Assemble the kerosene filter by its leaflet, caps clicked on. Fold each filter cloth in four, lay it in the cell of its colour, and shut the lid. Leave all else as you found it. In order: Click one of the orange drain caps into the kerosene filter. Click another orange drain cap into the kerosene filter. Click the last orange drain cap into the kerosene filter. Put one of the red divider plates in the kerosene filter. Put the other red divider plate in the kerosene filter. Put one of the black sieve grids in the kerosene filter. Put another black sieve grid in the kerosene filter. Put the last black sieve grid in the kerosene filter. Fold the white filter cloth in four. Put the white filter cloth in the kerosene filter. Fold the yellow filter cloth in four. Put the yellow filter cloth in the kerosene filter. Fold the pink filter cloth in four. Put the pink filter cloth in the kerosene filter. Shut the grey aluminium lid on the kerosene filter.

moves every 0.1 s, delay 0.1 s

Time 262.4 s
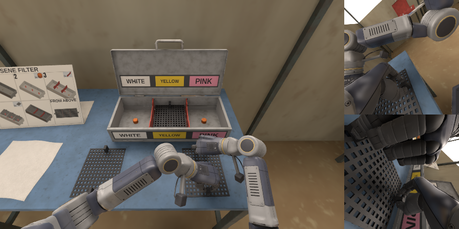C545 R532650341495581559400495499006t515536624i524557626m507557625r490543556l478541551e557638245 L532649297516599495401516499000t515465624i516444625m507456570r490460562l479461556e431629274 E500545

Lm500500497r500500497l500500498
Rm495482489
Lm500500497r500499497l500499498
Rm496483490
Rm499486493 Lm500500497
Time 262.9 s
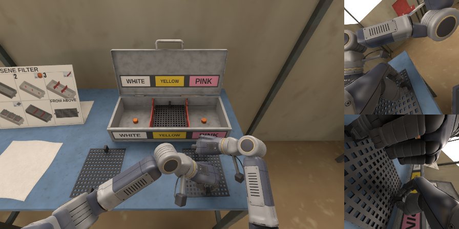C545 R532650341495581559400495498006t515536624i524557626m506557625r490543556l478541551e557638245 L532649297516599495401516499000t515465624i517444625m507456566r491460558l479460553e431629274 E500545

Rm498485492 Lm500500497r499499499l500499499
Rm497483491 L499500498
Rm501487493
Rm502489495 Lt504473488m500499499r500499499l500499499
Rm500486493
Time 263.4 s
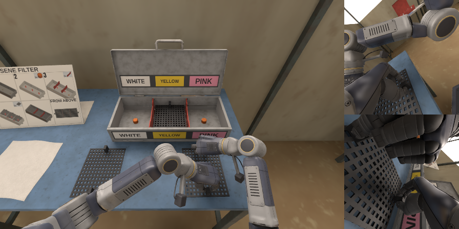C545 R532650341495581559400495498006t515536624i524557626m506557625r490543556l478541551e557638245 L531649297516599495401516499000t515465624i517444625m507456563r490459557l479459552e431629274 E500545

Rm499485492
R500498500 L500498499
R500495500m501486493 L500495499
R500490500 L500490499
R500485500m499485492 L500485500
